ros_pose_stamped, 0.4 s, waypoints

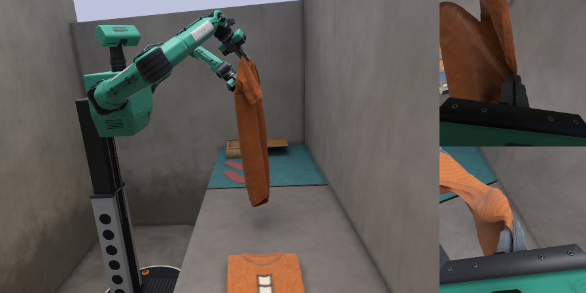R 676 -112 808, 57 36 -74, 82 -37 44, 3. L 673 194 634, 66 -51 -55, 75 46 48, 3. Base. Camera 707 -1529 840, -12 95 -28, 99 10 -8
right_pose: {position: {x: 0.6763, y: -0.1122, z: 0.8082}, orientation: {x: 0.747, y: 0.559, z: 0.358, w: 0.028}}
right_gripper: {position: 0.0033}
left_pose: {position: {x: 0.6729, y: 0.1940, z: 0.6336}, orientation: {x: 0.522, y: 0.708, z: -0.010, w: 0.475}}
left_gripper: {position: 0.0026}
base: {forward: 0.0000, left: 0.0000, turn_left: 0.000}

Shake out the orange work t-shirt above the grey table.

right_pose: {position: {x: 0.6771, y: -0.1083, z: 0.8084}, orientation: {x: 0.747, y: 0.559, z: 0.358, w: 0.029}}
right_gripper: {position: 0.0000}
left_pose: {position: {x: 0.6733, y: 0.1967, z: 0.6324}, orientation: {x: 0.523, y: 0.707, z: -0.008, w: 0.476}}
left_gripper: {position: 0.0000}
base: {forward: 0.0001, left: 0.0001, turn_left: 0.000}
